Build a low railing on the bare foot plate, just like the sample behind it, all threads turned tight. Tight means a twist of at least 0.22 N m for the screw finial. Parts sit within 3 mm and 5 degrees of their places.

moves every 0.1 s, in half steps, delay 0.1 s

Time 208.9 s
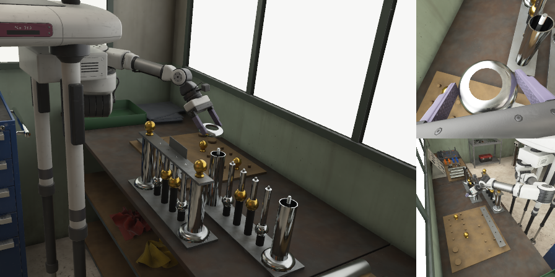C521 R519629609557574464446501416097e399579659

R520462400504512503500
R518480393502512502500e584480497
R513500395502512502500e588496498
R510520400502512502500e594514497
R508528412502512502500e584510495
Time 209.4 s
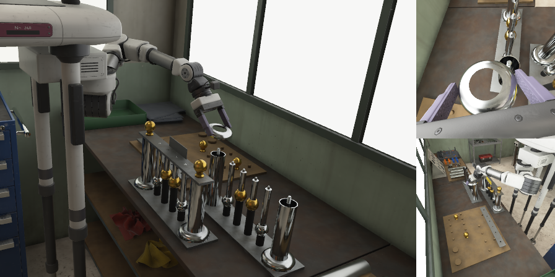C521 R524622581550577460437501423097e421570658

R505524428502510502500e569498488
R500516453e545492488
R498508479e517496495
hold
R500500502
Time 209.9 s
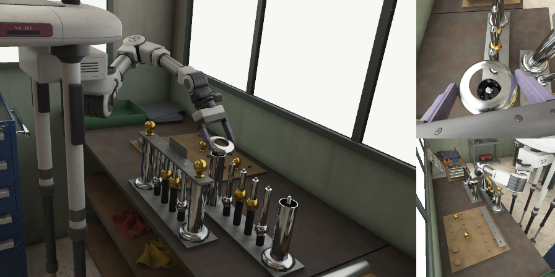C521 R525627565546578458432501427097e436570656

hold
R500516502
R495546505
R495556507
R497540504
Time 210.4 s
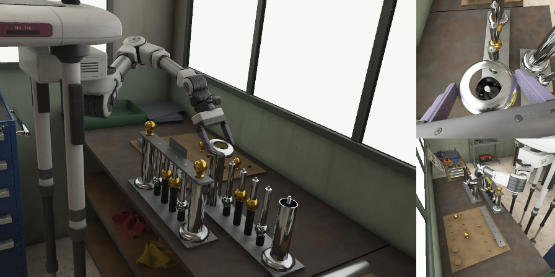C521 R525632566546578458432501427097e436571656

R495520503
R493508507
R493504507496500497500
R497506504488500488500
R502508500483500483500
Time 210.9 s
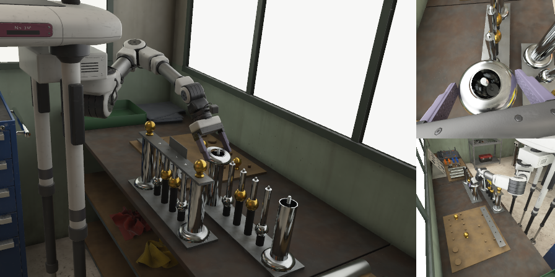C521 R524638567547577457432501427097e435574658

R505510497481500480500
R503508496484500485500
hold
R500502500498500498500
hold
